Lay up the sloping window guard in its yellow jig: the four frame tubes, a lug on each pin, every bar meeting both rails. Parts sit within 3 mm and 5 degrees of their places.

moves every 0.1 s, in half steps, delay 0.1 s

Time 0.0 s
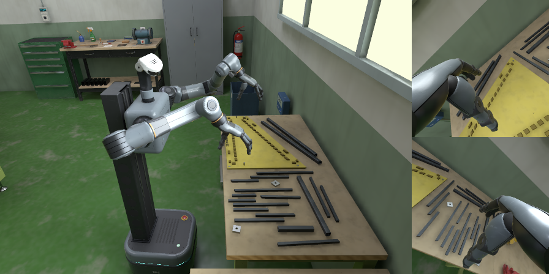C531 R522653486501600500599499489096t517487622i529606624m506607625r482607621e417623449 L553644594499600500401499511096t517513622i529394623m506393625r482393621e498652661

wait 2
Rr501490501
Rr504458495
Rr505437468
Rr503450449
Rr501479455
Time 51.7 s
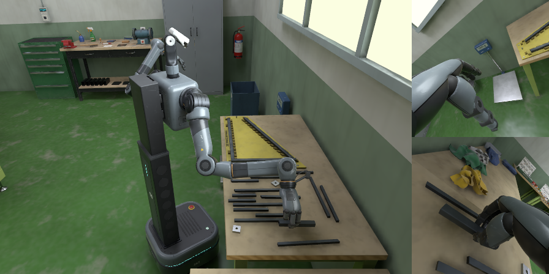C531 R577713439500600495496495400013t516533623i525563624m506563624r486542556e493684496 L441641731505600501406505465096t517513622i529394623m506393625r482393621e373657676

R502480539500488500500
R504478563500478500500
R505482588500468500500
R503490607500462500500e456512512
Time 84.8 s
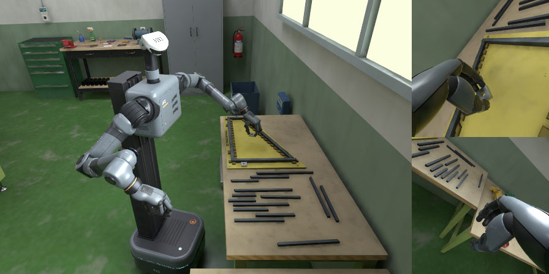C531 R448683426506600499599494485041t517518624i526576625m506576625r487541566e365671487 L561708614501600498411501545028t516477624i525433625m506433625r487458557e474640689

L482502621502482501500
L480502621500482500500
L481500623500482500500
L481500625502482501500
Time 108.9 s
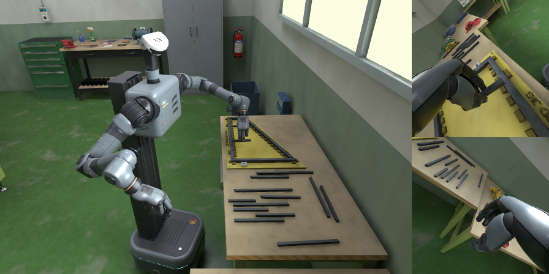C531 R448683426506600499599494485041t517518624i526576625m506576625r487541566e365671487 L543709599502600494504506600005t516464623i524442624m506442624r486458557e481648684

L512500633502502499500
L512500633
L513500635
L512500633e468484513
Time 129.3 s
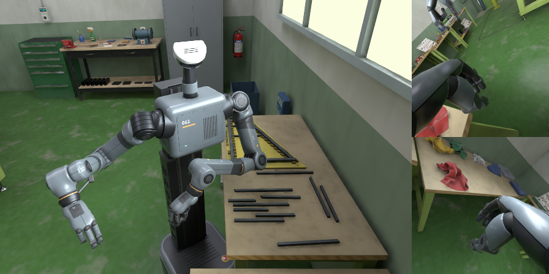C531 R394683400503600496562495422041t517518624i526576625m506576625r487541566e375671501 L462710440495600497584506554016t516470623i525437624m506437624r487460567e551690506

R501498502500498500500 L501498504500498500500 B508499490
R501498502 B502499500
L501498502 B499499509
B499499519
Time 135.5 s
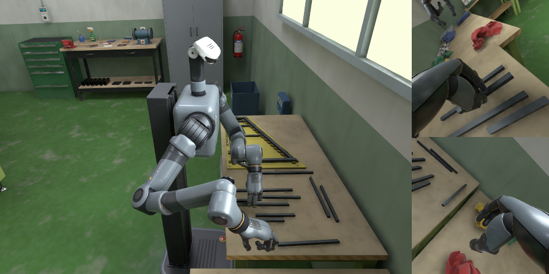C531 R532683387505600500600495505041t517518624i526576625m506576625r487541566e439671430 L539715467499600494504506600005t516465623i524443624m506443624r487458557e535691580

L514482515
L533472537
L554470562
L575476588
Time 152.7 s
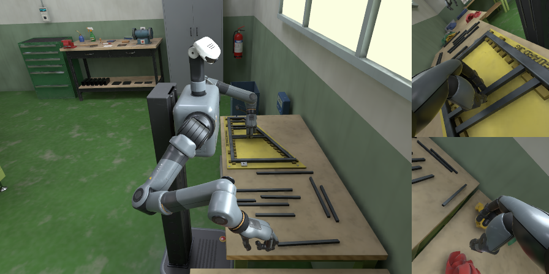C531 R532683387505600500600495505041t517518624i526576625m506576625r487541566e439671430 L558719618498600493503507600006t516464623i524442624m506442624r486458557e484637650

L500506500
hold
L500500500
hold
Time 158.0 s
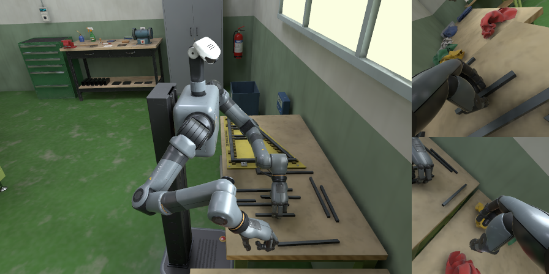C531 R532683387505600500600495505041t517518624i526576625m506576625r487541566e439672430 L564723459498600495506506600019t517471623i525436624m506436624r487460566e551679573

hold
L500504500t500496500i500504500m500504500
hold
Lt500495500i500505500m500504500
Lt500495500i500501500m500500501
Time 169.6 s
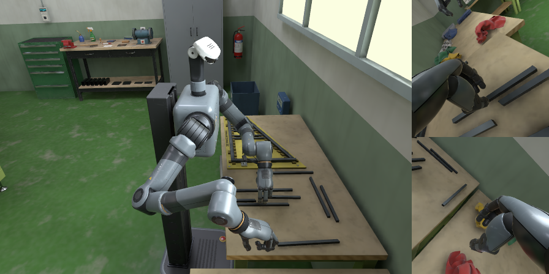C531 R532683387505600500600495505041t517518624i526576625m506576625r487541566e439672430 L551717475499600494504506600018t517471624i525436624m506436625r487460566e544684590

L500526500
L500526500
L500522500
L500512500
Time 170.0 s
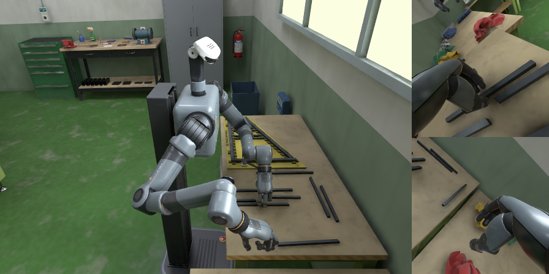C531 R532683387505600500600495505041t517518624i526576625m506576625r487541566e439672430 L552722475499600494504506600018t517471624i525436624m506436625r487460566e543685590

hold
hold
Lt500498500i500502500m500503500
L500502500t500496500i500504500m500505500
Li500505500m500505500
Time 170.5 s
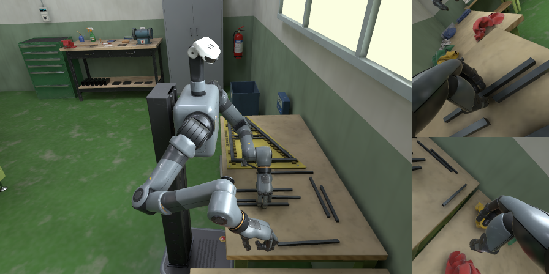C531 R532683387505600500600495505041t517518624i526576625m506576625r487541566e439672430 L552723475499600493504507600017t517470623i525436625m506437625r487460566e543685590

Lt500495500i500505500m500505500
Lt500495500i500505500m500500499
Lt500497500i500501500m500499500
Lt501486496i500506498m500507497r500500499
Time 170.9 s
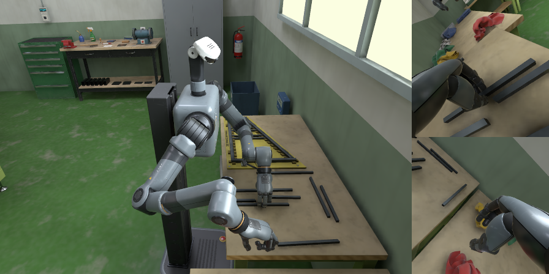C531 R532683387505600500600495505041t517518624i526576625m506576625r487541566e439672430 L551723475499600493504507600010t517467624i525441625m506440625r487460566e543685590

Lt503473488i499513494m500515493r500500497
L502498499t505464481i498519491m500519490
L502490499r500500497
L500478500i498519491r500500497
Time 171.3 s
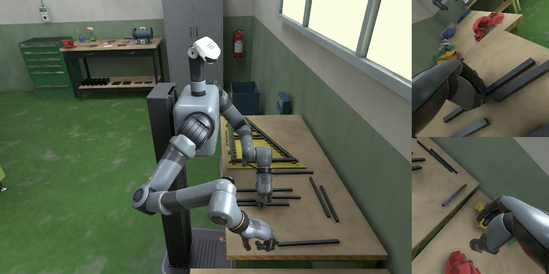C531 R532683387505600500600495505041t517518624i526576625m506576625r487541566e439672430 L552723475499600494504506600005t516464623i524442624m506442624r487460563e543685590

L500466500m500519490r500500497
L500462500r500500497
L498466501
L498480501r500499497
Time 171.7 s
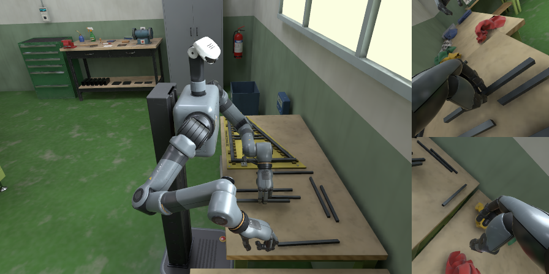C531 R532683387505600500600495505041t517518624i526576625m506576625r487541566e439672430 L552716475499600493504507600005t516464623i524442624m506442624r487460559e545683590

L500492500
hold
Lt506466482r500499499
L501496502
L505490505
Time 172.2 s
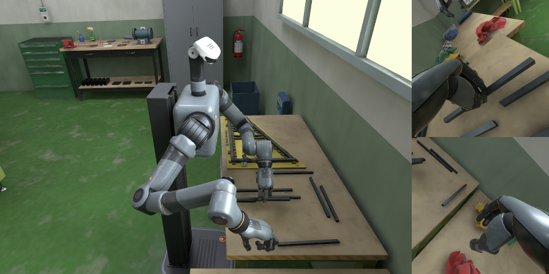C531 R532683387505600500600495505041t517518624i526576625m506576625r487541566e439672430 L552715475499600494504507600005t516464623i524442624m506442624r487458557e545683590

L512482513
L531474537e506488530
L551468561e507480550
L568476585
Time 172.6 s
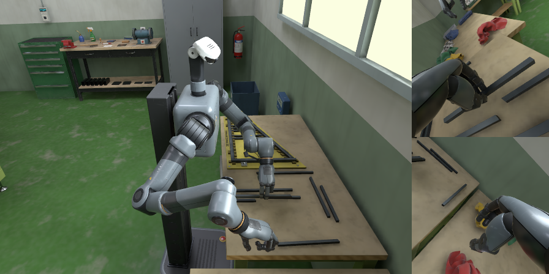C531 R532683387505600500600495505041t517518624i526576625m506576625r487541566e439672430 L555712479499600493504507600005t516464623i524442624m506442624r487458557e546682593

L573486603
L569494612501500498500
L561496614
L551498615
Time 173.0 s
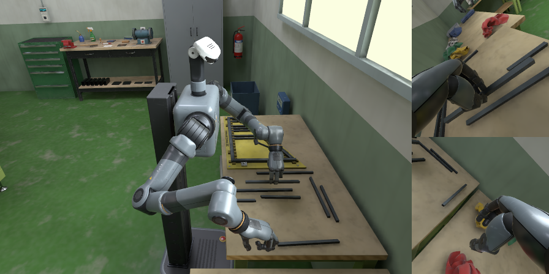C531 R532683387505600500600495505041t517518624i526576625m506576625r487541566e439672430 L570709500499600493504507600005t516464623i524442624m506442624r487458557e545674611

L541500617
L531500618
L521498619
L509498620501500498500
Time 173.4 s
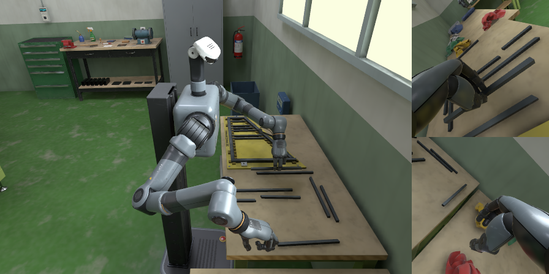C531 R532683387505600500600495505041t517518624i526576625m506576625r487541566e439672430 L580709528500600493504507600005t516464623i524442624m506442624r486458557e534661633

L498500618
L487500623
L479500623
L469500626
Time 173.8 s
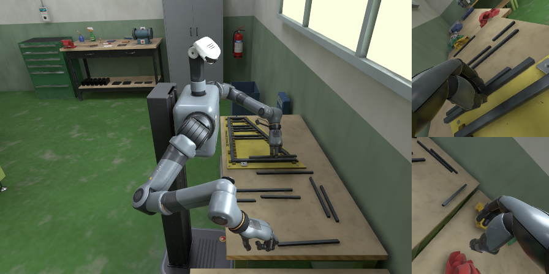C531 R532683387505600500600495505041t517518624i526576625m506576625r487541566e439672430 L579708551501600493504507600005t516464623i524442624m506442624r487458557e523649644

L460502622
L459504602502500499500
L463506580e466412503
L465506569e461442502
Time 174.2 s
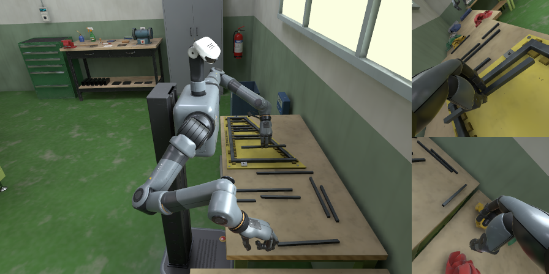C531 R532683387505600500600495505041t517518624i526576625m506576625r487541566e439672430 L570709578503600493504507600005t516464623i524442624m506442624r486458557e507623651

L470510558
L472516549
L483518531
L493512514
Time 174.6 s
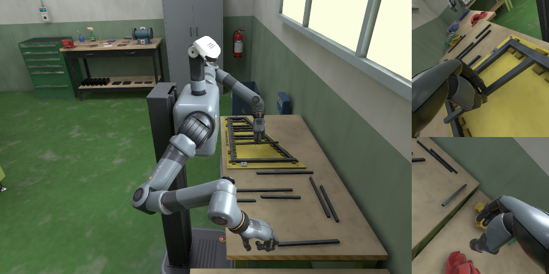C531 R532683387505600500600495505041t517518624i526576625m506576625r487541566e439671431 L564712590502600493503507600005t516464623i524442624m506443624r487458557e499622651

hold
L499500498
hold
hold
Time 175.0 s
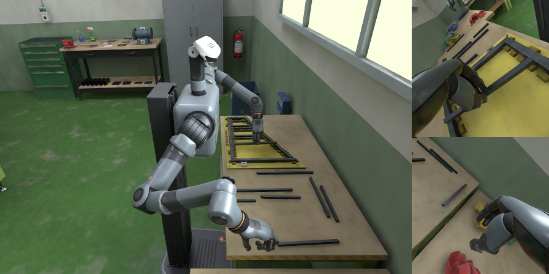C531 R532683387505600500600495505041t517518624i526576625m506576625r487541566e439671431 L564713591502600493504506600005t516464623i524442624m506442624r486458557e499622651

hold
Lt507466483r500499500
L502502499500502500500
L500512500499502498500
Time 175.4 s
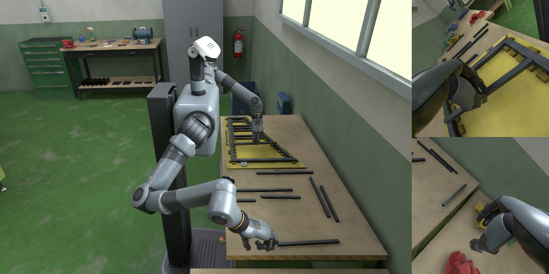C531 R532683387505600500600495505041t517518624i526576625m506576625r487541566e439671431 L564713591502600493504506600005t517464623i524442624m506443624r486457557e499622651

L499514502499502496500
L494512502
L494508502500500500500
L496508501501500504500e512494499
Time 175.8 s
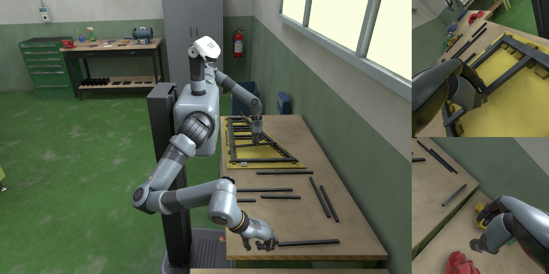C531 R532683387505600500600495505041t517518624i526576625m506576625r487541566e439671431 L563716591503600493505507600005t518465623i524442624m506444624r486457557e499624651

L501508504502500506500
L502508508
L502506508
L500508508
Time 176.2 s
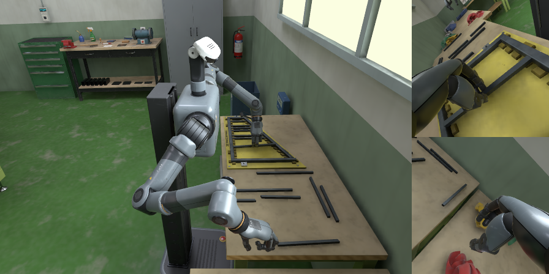C531 R532683387505600500600495505041t517518624i526576625m506576625r487541566e439671430 L563718592500600493505506600005t518465623i524442624m506443624r486457557e501624651

L501510504
L501510502501500502500
L501512502
hold
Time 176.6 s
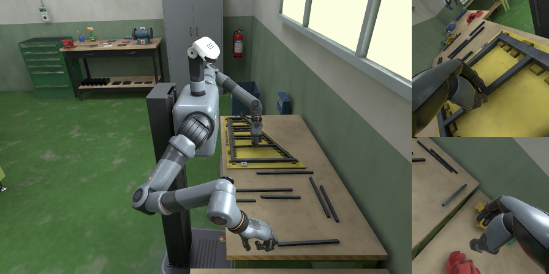C531 R531683387506600500600494505041t517518624i526576625m506576625r487541566e439671430 L563719592500600494505506600005t518465623i524442624m506443624r486457557e501625651

hold
L501502502t504465483m500517491
L500494500
L500486494499498496500
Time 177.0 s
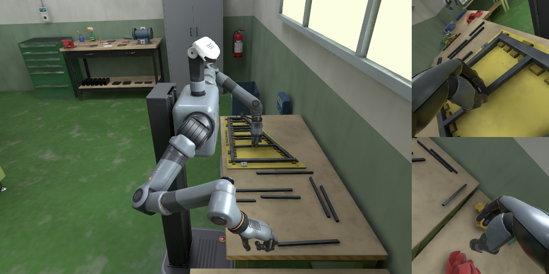C531 R532683387505600500600495505041t517518624i526576625m506576625r487541566e439672430 L563719593500600494505506600005t517465623i524442624m506443624r486457557e501624651

L499480488498500492500e496476499
L501476489499500496500e499480498
L505476495501500502500
L506482498
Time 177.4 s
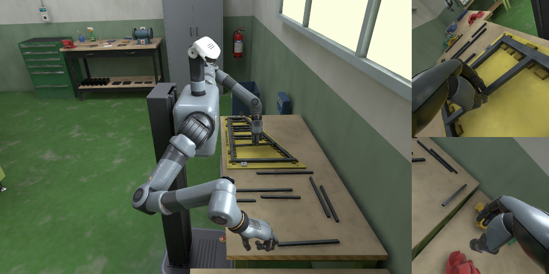C531 R531683387505600500600495505041t517518624i526576625m506576625r487541566e439672430 L563714591502600493505507600005t517465623i524442624m506443624r486457557e500621651

L504486501
hold
hold
hold
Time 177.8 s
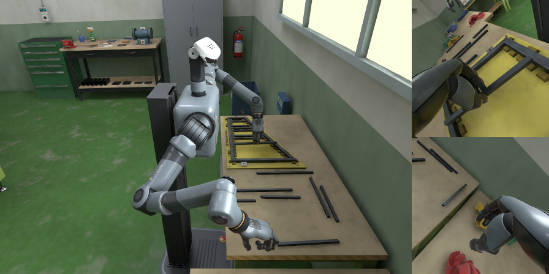C531 R532683387505600500600495505041t517518624i526576625m506576625r487541566e439672430 L564713591502600493505507600005t517465623i524442624m506443624r486457557e500621651

hold
L500504500501504498500
L500508500501506496500
L499510498
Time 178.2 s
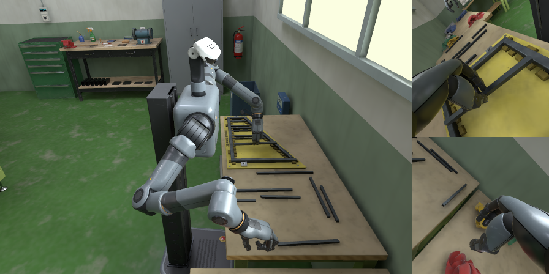C531 R532683387505600500600495505041t517518624i526576625m506576625r487541566e439672430 L564714591503600494507506600005t517465623i524442624m506443624r486457557e500621651

L499508498499502496500
L496508499
L492508500500500500500
L494508502501500504500
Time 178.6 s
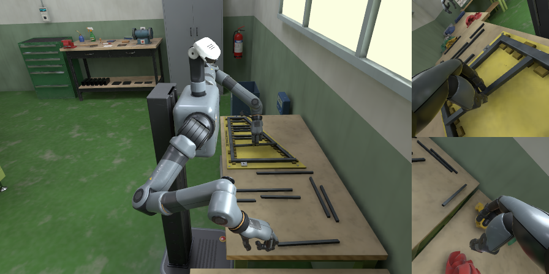C531 R532683387505600500600495505041t517518624i526576625m506576625r487541566e439672430 L563716591504600493508506599005t517465623i524442624m506443624r486457557e500622651

L499506502501500504500
L502508506501500504500
L503508510
L502508508
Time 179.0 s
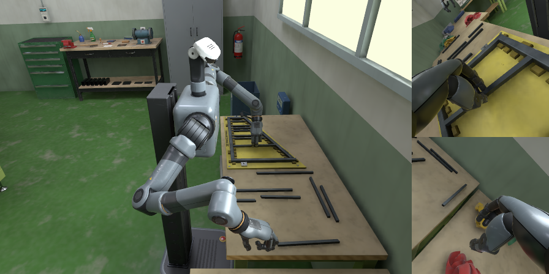C531 R532683387505600500600495505041t517518624i526576625m506576625r487541566e439672430 L563718592502600494508506599005t517465623i524442624m506443624r486457557e502623651

L499510504
L501508502
L500506500
hold
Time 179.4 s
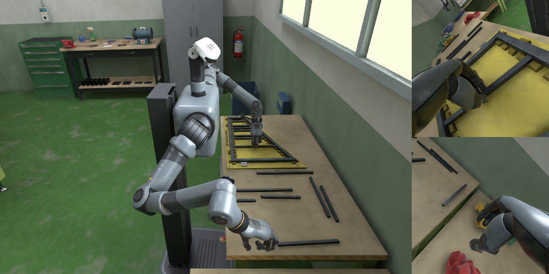C531 R532683387505600500600495505041t517518624i526576625m506576625r487541566e439672430 L563720593502600494508506599005t517465623i524442624m506443624r486457557e502625651

hold
hold
L500502500t503473489i499514495m500514493
Lt501490497i500505498m500505498
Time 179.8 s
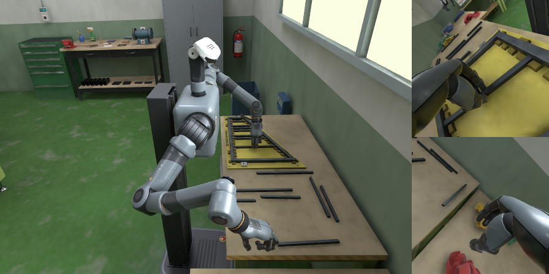C531 R532683387505600500600495505041t517518624i526576625m506576625r487541566e439672430 L563721593502600494508506599006t517465623i524442624m506443624r486457557e502625651

L500498500t500501500i500499500m500499500
L500496500t500501500i500499500m500499500
L500486500t500501500i500498500m500498500e506484498
L500474500t500501500i500498500m500498500
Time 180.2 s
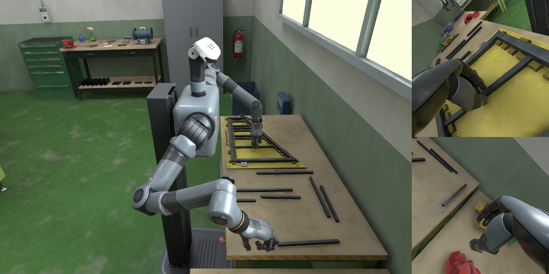C531 R532683387505600500600495505041t517518624i526576625m506576625r487541566e439672430 L563719593502600494508506599010t517467624i525440624m506441625r486457557e502624651

L498458501t500504500i500496500m500495500r500501501
L498444499r500501505
L499426498499500502500m500497500r500501505
L499414498i500499500r500501505
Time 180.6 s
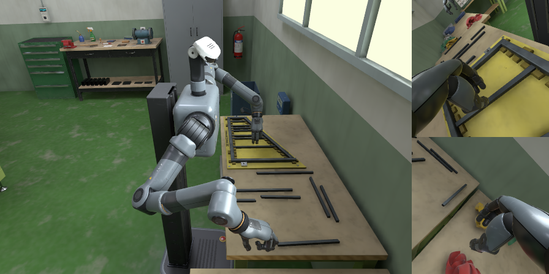C531 R532683387505600500600495505041t517518624i526576625m506576625r487541566e439671430 L563707592501600493508506599018t517471624i525437624m506437625r487458561e497620651

L499418502m500499500r500501505e447530502
L499432502r500501504e461530500
L500462500r500501503
L502488499
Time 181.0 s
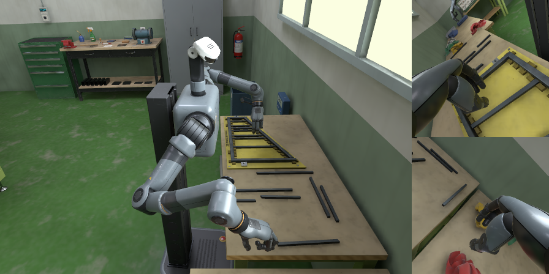C531 R532683387506600500600494505041t517518624i526576625m506576625r487541566e439671430 L563693593501600493508507599019t517471624i525436624m506436625r487459566e489625651

hold
L500500500502500499500
hold
hold
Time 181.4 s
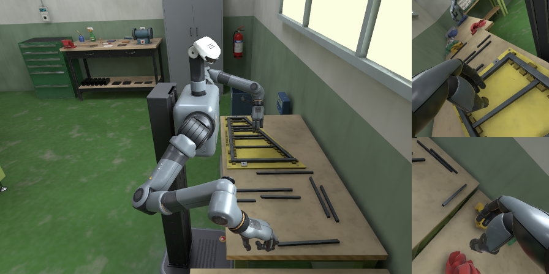C531 R532683387505600500600495505041t517518624i526576625m506576625r487541566e439671430 L563693593501600494508506599019t517471624i525436624m506436625r487460567e489625651

L500500500
L505500503500498500500
L511500510502492501500e499514502
L519502516507486502500e496526501
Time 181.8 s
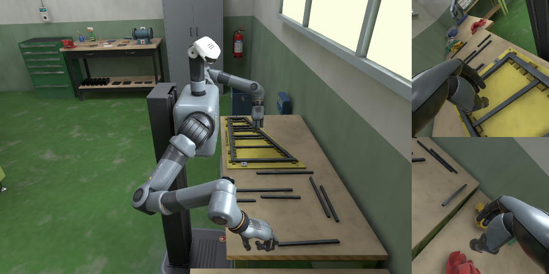C531 R532683387505600500600495505041t517518624i526576625m506576625r487541566e439671430 L564693593501600495506505600019t517471624i525436624m506436625r487460567e489626651

L529502523511478501500e496538499
L539502529515470502500e498548499
L547502529515462502500e501558496
L557500526515454502500e510572491
